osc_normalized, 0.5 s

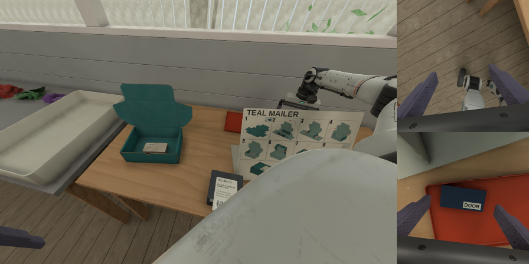R 285 -729 873, -3 7 -100, 91 42 0, 124. L 350 270 971, 0 0 -100, 37 -93 0, 100. Base. Head -36 45. Camera 136 -48 1347, 57 -41 -71, -59 -81 0

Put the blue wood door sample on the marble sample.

[-0.010, 0.002, -0.168, 0.001, -0.002, -0.004, -0.88, 0.000, 0.000, 0.000, 0.000, 0.000, 0.000, -0.56, 0.000, 0.000, 0.000, 0.000, 0.000]
